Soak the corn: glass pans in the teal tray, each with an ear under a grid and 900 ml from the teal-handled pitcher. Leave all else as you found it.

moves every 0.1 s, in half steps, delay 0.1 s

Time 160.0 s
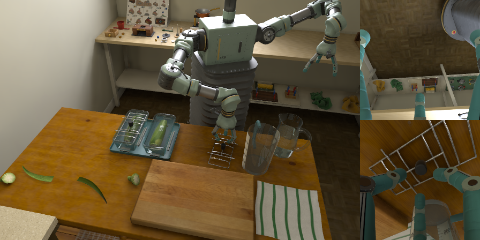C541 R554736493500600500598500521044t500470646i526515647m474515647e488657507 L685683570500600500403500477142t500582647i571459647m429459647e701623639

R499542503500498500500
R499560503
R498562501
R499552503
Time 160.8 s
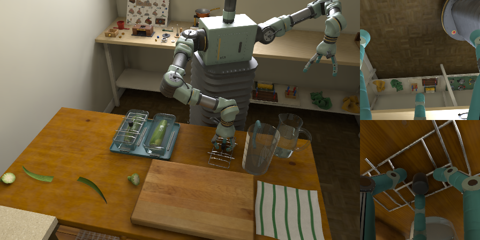C541 R555750493500600500598500521044t500470646i526515647m474515647e490667508 L685683570500600500403500477142t500582647i571459647m429459647e701623639

hold
Rt500508500i492495500m508496500
Rt500512500i489494500m511494500
Rt500512500i489494499
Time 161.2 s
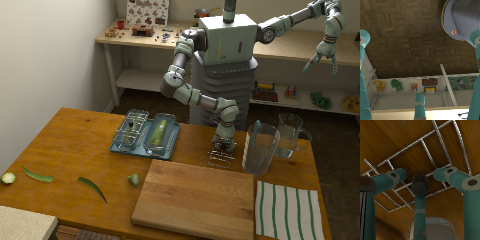C541 R555750493500600500598500521042t500471646i525514647m475514647e490667508 L685683570500600500403500477142t500582647i571459647m429459647e701623639

Rt500504499i494496498m506496498
Rt500512494i484491491m516491491
Rt500511495m515491492
Rt500513495i484491492m515492492
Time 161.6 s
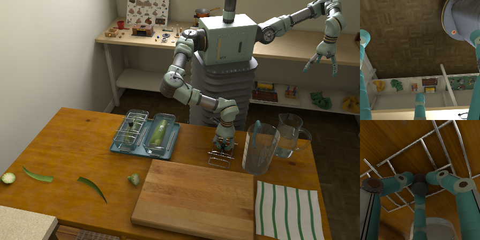C541 R555750493500600500598500521020t500481646i516509646m485508646e490667508 L685683570500600500403500477142t500582647i571459647m429459647e701623639

Rt500512495
hold
Rt500510495i485491492m513492493
Ri486492493
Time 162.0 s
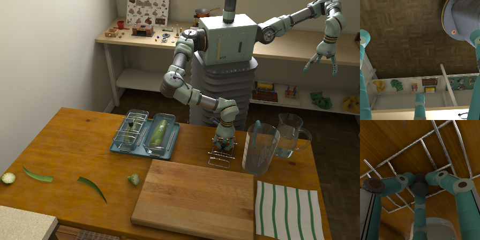C541 R555750493500600500598500521018t500483646i515509646m486508646e490667508 L685683570500600500403500477142t500582647i571459647m429459647e701623639

Rt500509496i487492493m512493494
Rm511494494
Ri488492494
Rm511494495
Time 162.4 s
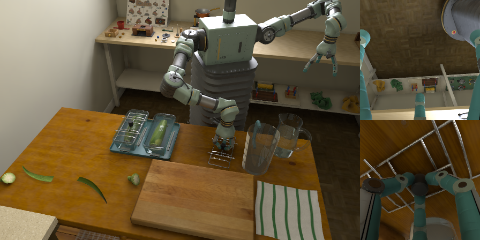C541 R555750493500600500598500521018t500482646i515509646m485508646e490667508 L685683570500600500403500477142t500582647i571459647m429459647e701623639

Rt500508496i489493494
R496488502m510494495
R496470502
R488448503500498500500
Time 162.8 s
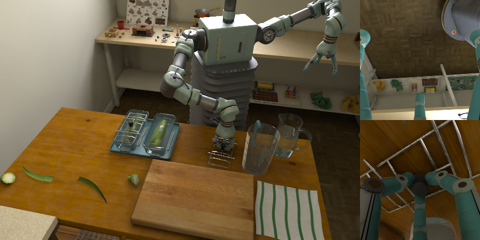C541 R555750493500600500598500521019t500482646i515509646m485508646e490667508 L685683570500600500403500477142t500582647i571459647m429459647e701623639

R478426506
R454418511500498500500t500509496m511494494
R424426517500496500500t500511495i486491492m513493493
R400444522t500512494i485490491m515492492
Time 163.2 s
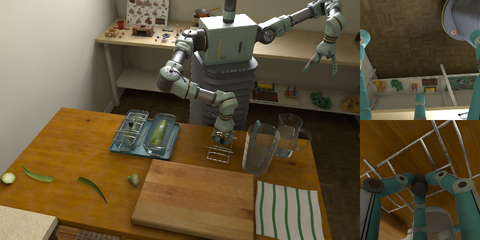C541 R551739494500600500597500522019t500482646i515509646m485508646e485659508 L685683570500600500403500477142t500582647i571459647m429459647e701623639

R385462525502496499500i484490490m515491491
R382470526502496499500i484490491m515491492
R382474526t500513494
R384476527501496502500i483490490m515491491
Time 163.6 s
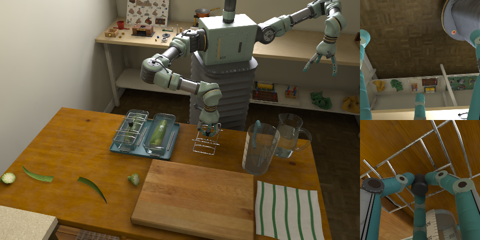C541 R532731498501600500597499525018t500482646i515508646m486508646e466654517 L684683570500600500403500477142t500582647i571459647m429459647e701623639

R383476528501496502500
R382476526
R382476526500496500500
R383476526500496500500
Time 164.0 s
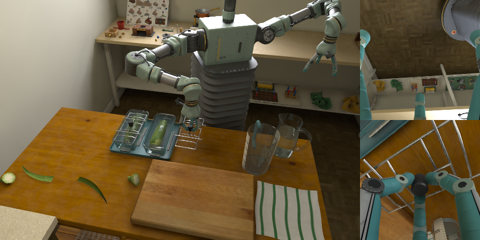C541 R510726502500600500596500527018t500482646i515508646m486508646e447653531 L684683570500600500403500477142t500582647i571459647m429459647e701623639

R383476528500496500500
R383480526501496502500
R388484526501496502500
R404496522
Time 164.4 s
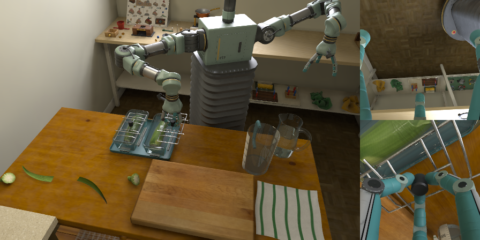C541 R488723507501600500596499530018t500482646i515508646m486508646e433654550 L684683570500600500403500477142t500582647i571459647m429459647e701623638

R430512516500498500500
R459518511
R482512504i484490491m515491492
hold
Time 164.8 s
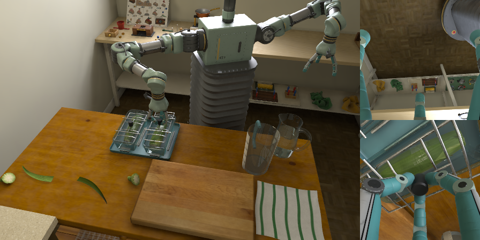C541 R474724510501600500595499531018t500482646i515508646m486508646e427656562 L684683570500600500403500477142t500582647i571459647m429459647e701623638

hold
hold
hold
hold
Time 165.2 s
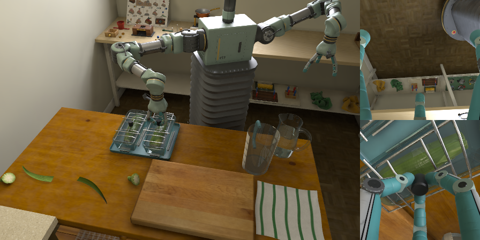C541 R473725510500600501595499531018t500482646i515508646m486508646e427657562 L684683570500600500403500477142t500582647i571459647m429459647e701623638

hold
R502498504t500512494i485490491m514492492
hold
hold
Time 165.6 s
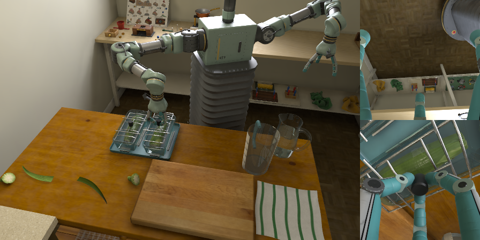C541 R473725510500600500595500531018t500482646i515508646m486508646e427657562 L684683570500600500403500477142t500582647i571459647m429459647e701623638

hold
R501514502
R502532504498500501500
R502538504
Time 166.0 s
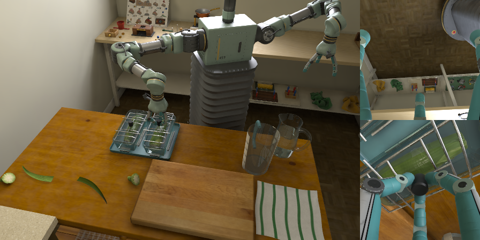C541 R474726510500600500595500531018t500482646i515508646m486508646e427657562 L684683570500600500403500477142t500582647i571459647m429459647e701623638

R502530504498502501500
R501518502
R501512502
R501510502
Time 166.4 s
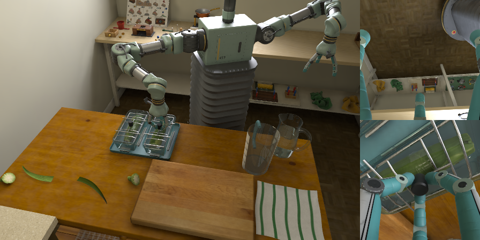C541 R474732510500600500595500530018t500482646i515508646m486508646e427658561 L684683570500600500403500477142t500582647i571459647m429459647e701623638

R499508503
R499506503
hold
hold
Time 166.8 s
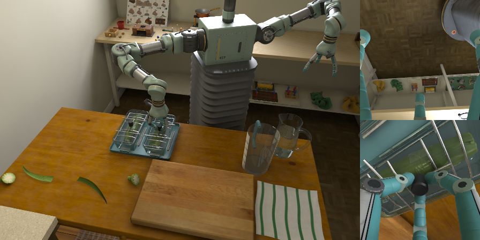C541 R474734510500600500595500530018t500482646i515508646m486508646e428658561 L684683570500600500403500477142t500582647i571459647m429459647e701623638

Rt500513494i484489491m514491492
hold
hold
R499498503
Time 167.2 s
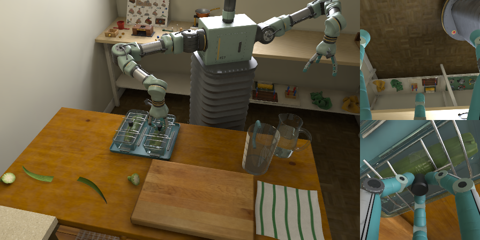C541 R474734510500600500595500530018t500482646i515508646m486508646e428658561 L684683570500600500403500477142t500582647i571459647m429459647e701623638

hold
hold
hold
hold
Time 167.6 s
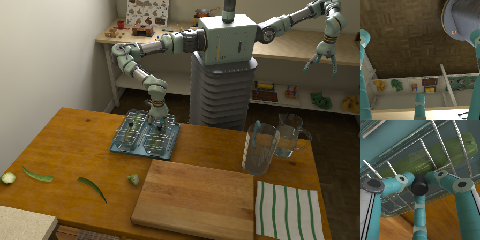C541 R474734510500600500595500530018t500482646i515508646m486508646e428658561 L684683570500600500403500477142t500582647i571459647m429459647e701623638

hold
hold
hold
Rt500510495i488492493m511493494
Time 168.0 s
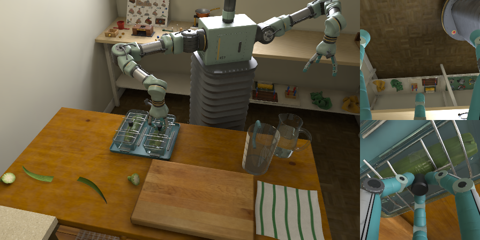C541 R474734510500600500595500530018t500482646i515508646m486508646e428658561 L684683570500600500403500477142t500582647i571459647m429459647e701623638

Rt500503499i496497498m504497498
Rt500499500i501500500m499500500
Rt500498500i502501500m498501500
Rt500497500i503502500m497502500
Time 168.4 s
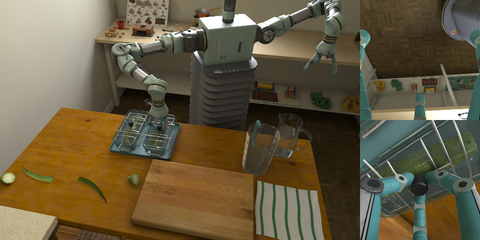C541 R474734510500600500595500530020t500481646i516508646m485508646e428658561 L684683570500600500403500477142t500582647i571459647m429459647e701623638

Rt500496500i503502500m497502500
Rt500488500i511507500m488507500
Rt500480500i517510500m482511500
Rt500475500i522513500m477514500
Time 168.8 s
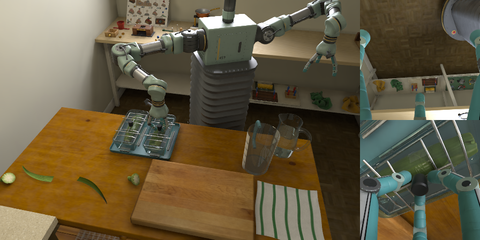C541 R474734510500600500595500530031t500475646i521511646m480511646e428658561 L684683570500600500403500477142t500582647i571459647m429459647e701623638

Rt500473500i524514500m475515500
Rt500482500i519512500
Ri515509499
Ri507505499m496502500
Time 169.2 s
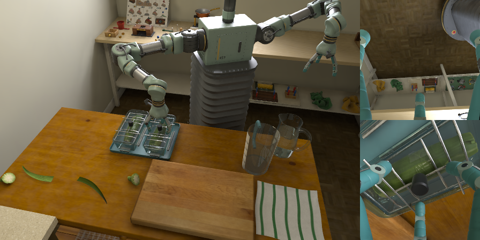C541 R474734510500600500595500530092t500444646i546526647m454527647e428658561 L684683570500600500403500477142t500582647i571459647m429459647e701623638

Ri501501500
Ri498499500
hold
R501494502
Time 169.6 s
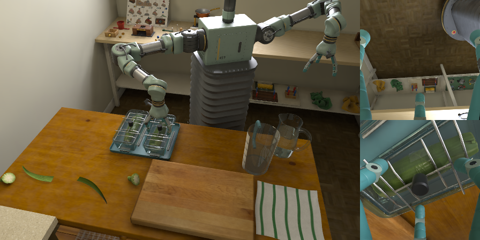C541 R474734510500600500595500530101t500442646i552530646m450529647e428658561 L684683570500600500403500477142t500582647i571459647m429459647e701623638

R499476503
R498454501
R497436504
R496426506
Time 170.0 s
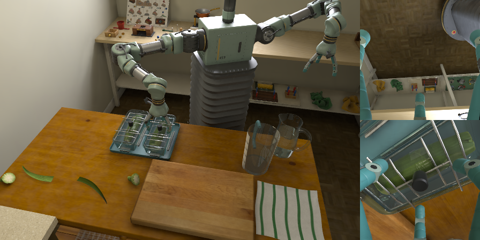C541 R474731510500600500595500530101t500442646i551529646m450529647e427658561 L684683570500600500403500477142t500582647i571459647m429459647e701623638

R485424519500504500500
R472426534500508500500
R452432557500514500500
R435438576500520500500
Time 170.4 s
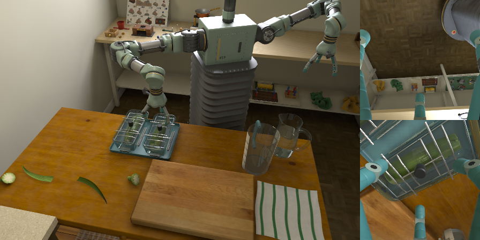C541 R472717513500600499596500528101t500442646i551529646m450529647e425656567 L684683570500600500403500477142t500582647i571459647m429459647e701623638

R425444588502522499500
R421448589502522499500e485522610
R421448589503522501500e490518607
R421448589501524502500
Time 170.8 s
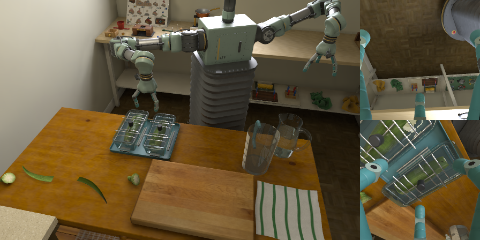C541 R459707528500600499599500515101t500442646i551529646m450529647e421659586 L684683570500600500403500477142t500582647i571459647m429459647e701623638

R422448591501524502500e502484615
R424448590500524500500e508460616
R424448590502522499500e519440617
R428450584502520499500e525432606
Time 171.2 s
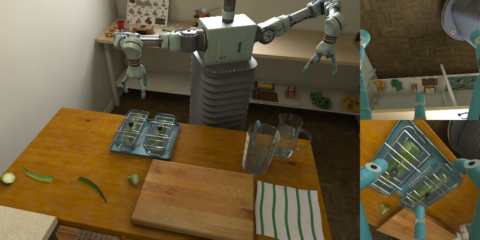C541 R444697544500600499600500500101t500442646i551529646m450529647e421658608 L684683570500600500403500477142t500582647i571459647m429459647e701622638

R438458570501518502500e525446583
R456468551501514502500
R476480527
hold
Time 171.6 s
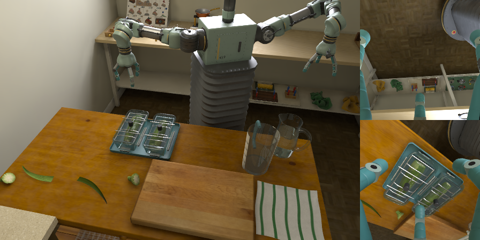C541 R433690557500600500599500488101t500442646i551529646m450529647e426648625 L684683570500600500403500477142t500582647i571459647m429459647e701623638

R497498504
hold
hold
hold
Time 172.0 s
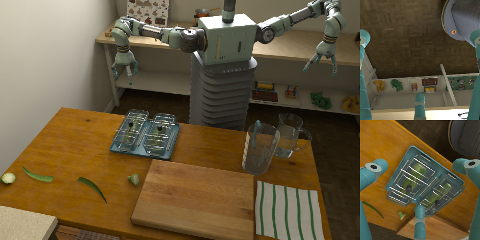C541 R431689559500600500599500487101t500442646i551529646m450529647e426647626 L684683570500600500403500477142t500582647i571459647m429459647e701622638

hold
hold
hold
hold
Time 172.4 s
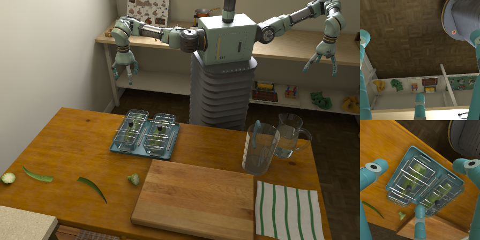C541 R431689559500600500599500487101t500442646i551529646m450529647e426647626 L684683570500600500403500477142t500582647i571459647m429459647e701622638

hold
hold
hold
hold
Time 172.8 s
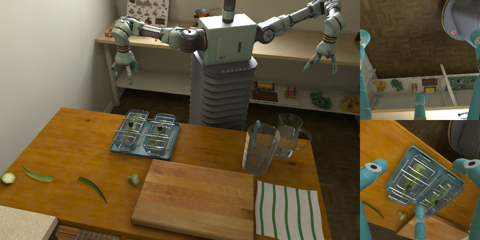C541 R431689559500600500599500487101t500442646i551529646m450529647e426647626 L684683570500600500403500477142t500582647i571459647m429459647e701622638

hold
hold
hold
hold
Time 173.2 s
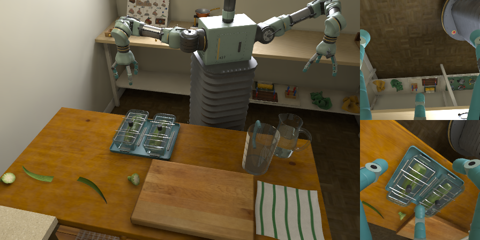C541 R431689559500600500599500487101t500442646i551529646m450529647e426647626 L684683570500600500403500477142t500582647i571459647m429459647e701622638

done
